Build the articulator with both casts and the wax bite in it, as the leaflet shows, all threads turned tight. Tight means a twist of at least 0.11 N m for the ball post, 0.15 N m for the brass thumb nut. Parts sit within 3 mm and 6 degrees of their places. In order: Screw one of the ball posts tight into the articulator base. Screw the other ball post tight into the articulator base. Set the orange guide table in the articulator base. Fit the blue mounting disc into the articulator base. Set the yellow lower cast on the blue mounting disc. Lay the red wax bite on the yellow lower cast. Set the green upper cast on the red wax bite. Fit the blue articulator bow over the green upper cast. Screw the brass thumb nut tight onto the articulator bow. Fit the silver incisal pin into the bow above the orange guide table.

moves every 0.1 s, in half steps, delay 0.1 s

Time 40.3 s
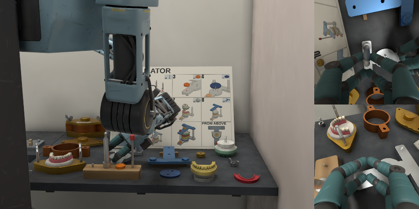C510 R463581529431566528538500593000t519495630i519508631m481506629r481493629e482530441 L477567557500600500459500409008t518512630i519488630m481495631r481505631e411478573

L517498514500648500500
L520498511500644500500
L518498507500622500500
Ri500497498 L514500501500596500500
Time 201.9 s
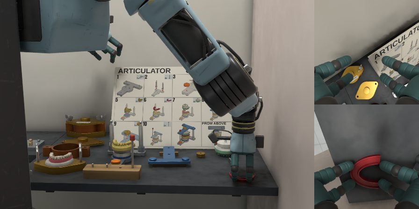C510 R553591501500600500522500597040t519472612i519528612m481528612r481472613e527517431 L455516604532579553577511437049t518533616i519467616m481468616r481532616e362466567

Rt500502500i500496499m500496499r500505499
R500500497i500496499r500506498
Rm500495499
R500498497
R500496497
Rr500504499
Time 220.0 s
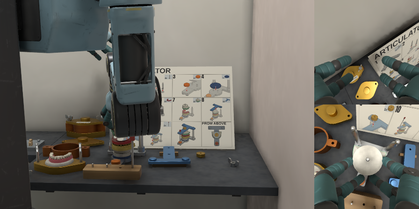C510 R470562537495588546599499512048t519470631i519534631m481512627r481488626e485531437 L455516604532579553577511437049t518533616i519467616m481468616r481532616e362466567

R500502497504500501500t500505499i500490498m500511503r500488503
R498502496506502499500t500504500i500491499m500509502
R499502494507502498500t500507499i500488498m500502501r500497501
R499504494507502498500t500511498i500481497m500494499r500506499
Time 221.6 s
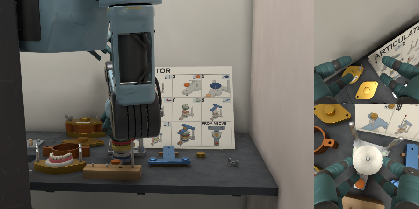C510 R470566537496586551599498511048t519470631i519534632m481521630r481479630e485531434 L455516604532579553577511437049t518533616i519467616m481468616r481532616e362466567

Rt500512498i500480496m500498500r500503499
R500498497t500509499i500484497m500505502r500494502
hold
Rm500504501
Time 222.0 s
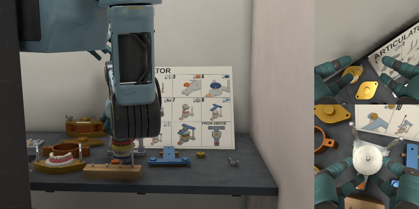C510 R469566537496586551599498511048t519470631i519534632m481515628r481487628e485531434 L455516604532579553577511437049t518533616i519467616m481468616r481532616e362466567

Rr500498500
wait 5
Rt500504499i500493499
Rt500499500i500501500
Rt500497500i500502500m500503500r500497500
Rt500496500i500504500m500505500r500495500
Rt500490500i500510500m500517502r500483502
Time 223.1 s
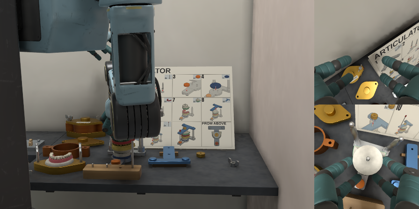C510 R469566537496586551599498511052t519468631i519536632m481519629r481482629e485531434 L455516604532579553577511437049t518533616i519467616m481468616r481532616e362466567

Rt500493500m500517502r500483502
Rt500496500i500504500m500515502r500485502
Ri500497500r500491501
Rm500504500
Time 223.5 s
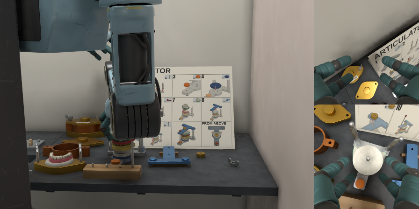C510 R469566537496586551599497511068t519460631i519544632m481534631r481466631e485531434 L455516604532579553577511437049t518533616i519467616m481468616r481532616e362466567

Ri500496499
hold
Rm500501500r500499500
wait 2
R500480497m500501500r500499500
R500462497
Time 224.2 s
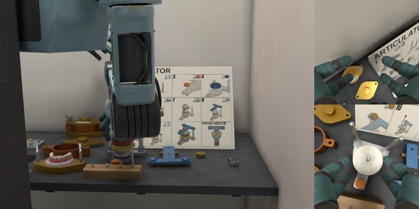C510 R469566537496586551599497511063t519460631i519539631m481539631r481462631e485531434 L455516604532579553577511437049t518533616i519467616m481468616r481532616e362466567

R500442497
R501436498500498500500
R505440497498484490500
R514450496494464479500
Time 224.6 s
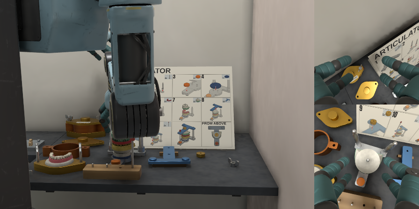C510 R469559537496586551599497512063t519460631i519539631m481539631r481461631e485531436 L455516604532579553577511437049t518533616i519467616m481468616r481532616e362466567

R528474494491436464500
R543496494486414455500
R557512497484398450500e605474542
R564518498482390449500
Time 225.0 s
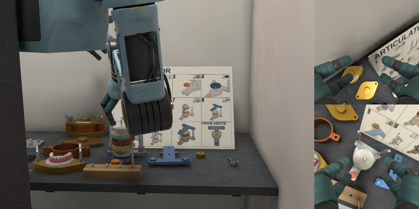C510 R474554536497590544586480547063t519460631i519539631m481539631r481461631e497529443 L455516604532579553577511437049t518533616i519467616m481468616r481532616e362466567

R565520496482388452500
R565520496483386455500
R565520496482384459500
R565520496482384462500
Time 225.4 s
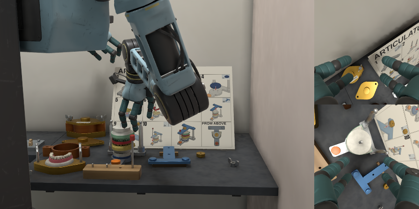C510 R483557536498594534542470586063t519460631i519539631m481539631r481461631e510524447 L455516604532579553577511437049t518533616i519467616m481468616r481532616e362466567

R565522496481382466500
R564524498480382471500
R558528501480380474500
R552534506481378476500
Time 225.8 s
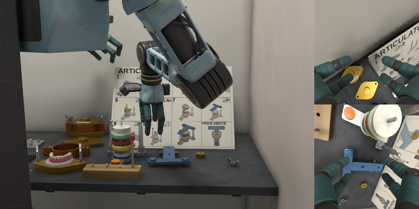C510 R494561536499598522473478594063t519461631i519539631m481539631r481461631e521516452 L455516604532579553577511437049t518533616i519467616m481468616r481532616e362466567

R544542513481378482500
R536550516481380485500
R530556520480384489500
R523556519484392492500
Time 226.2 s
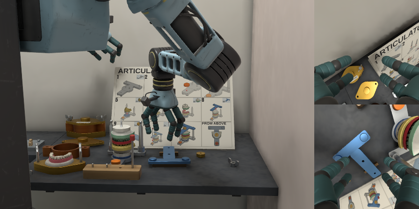C510 R502568537499600510417494556063t519461631i519539631m481539631r481461631e525509459 L455516604532579553577511437049t518533616i519467616m481468616r481532616e362466567

R517554514488416495500
R511548509493444496500
R504532501496472499500
R501516498
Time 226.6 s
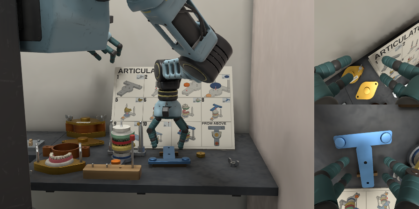C510 R505577540500600500400500508063t519461631i519539631m481539631r481461631e522506467 L455516604531579553577511437049t518533616i519467616m481468616r481532616e362466567

R500504497
hold
hold
R500500497t500505500i500495501m500495500r500505500
R500502497
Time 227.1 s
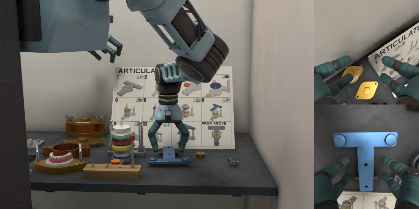C510 R505579540500600499400500503063t519461631i519539631m481539631r481461631e521506468 L455516604532579553577511437049t518533616i519467616m481468616r481532616e362466567

R501510498i500495500r500505500
R503516497503498500500t500505500i500495500m500495500r500505500
R503516497t500502499
R503514497t500507499i500490499m500490499r500510499
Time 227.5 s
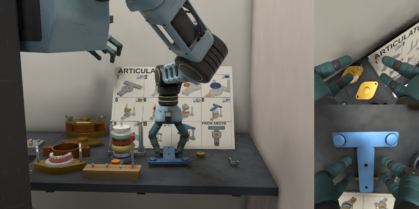C510 R505581541500600500400500503052t519466632i519534631m481534631r481466631e521506468 L455516604532579553577511437049t518533616i519467616m481468616r481532616e362466567

R501516496t500503499i500496499m500496499r500504499
R500520497t500508499i500489498m500489498r500511498
R500516497t500499500i500503500m500503500r500497500
hold
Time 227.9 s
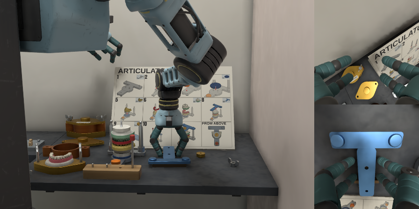C510 R506584541500600501400500502040t519471630i519527630m481527630r481473630e520507468 L455516604532579553577511437049t518533616i519467616m481468616r481532616e362466567

Ri500506501r500494501
hold
hold
hold
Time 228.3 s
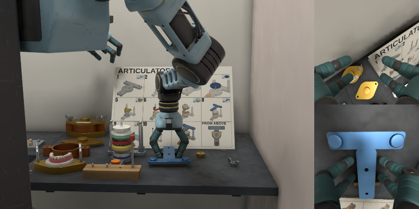C510 R506585541500600501400500502045t519470631i519531631m481531631r481469631e519507468 L455516604532579553577511437049t518533616i519467616m481468616r481532616e362466567

Rt500511500i500488500m500488500r500512500
hold
Rt500511500i500488500m500488500r500512500
Rt500502500i500495499m500496499r500504499
Rt500510496i500482493m500483494r500516494
Rt500518493i500471487m500472488r500528488
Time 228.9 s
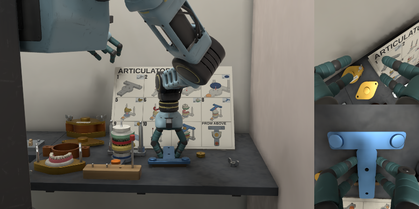C510 R506585541500600501400500502032t519476632i519525632m481525632r481476632e519507468 L455516604532579553577511437049t518533616i519467616m481468616r481532616e362466567

Rt500521491i500468485m500469485r500531485
Rt500520492i500469486m500470486r500530486
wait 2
R501482496500502500500
R501464496500506500500
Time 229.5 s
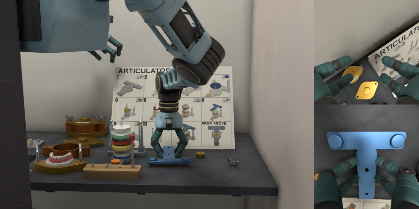C510 R506585541500600501400500502030t519477630i519523631m481523631r481477631e519507468 L455516604532579553577511437049t518533616i519467616m481468616r481532616e362466567

R498446493500520500500
R496436492499540502500
R492428488499568502500
R489422485497592500500
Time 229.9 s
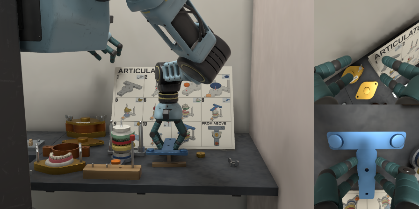C510 R505575540500600501402500521030t519477630i519523631m481523631r481477631e523506466 L455516604532579553577511437049t518533616i519467616m481468616r481532616e362466567

R487418484498608499500
R486416483498616499500e505502491
R487416484500620500500e502504494
R486416483499620502500e497504497
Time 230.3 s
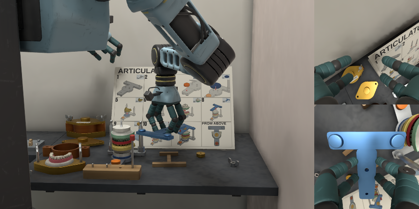C510 R503563538501600500427500569030t519477630i519523631m481523631r481477631e524507464 L455516604532579553577511437049t518533616i519467616m481468616r481532616e362466567

R481416485499620502500
R477420487499620502500
R464428491500620500500e482504516
R450440495500620500500e491488526
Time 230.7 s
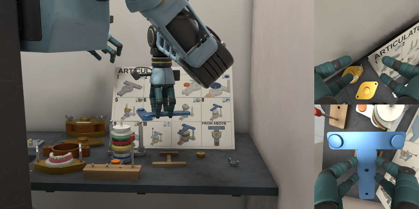C510 R500550536500600500487500599030t519478630i519523631m481523631r481477631e523508463 L455516604532579553577511437049t518533616i519467616m481468616r481532616e362466567

R436460502500620500500e498474534
R430484507499620502500e500466538
R427504510499622502500e484478539
R427516513499624502500e463500532
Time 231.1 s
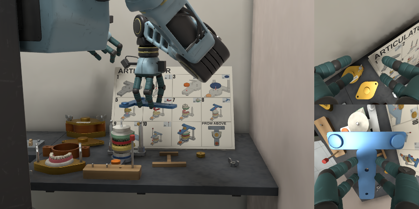C510 R488544537500600500560500580030t519478630i519523631m481523631r481477631e521505469 L455516604532579553577511437049t518533616i519467616m481468616r481532616e362466567

R429522514500624500500
R428524516500622500500
R429524514500618500500
R433524512502612501500
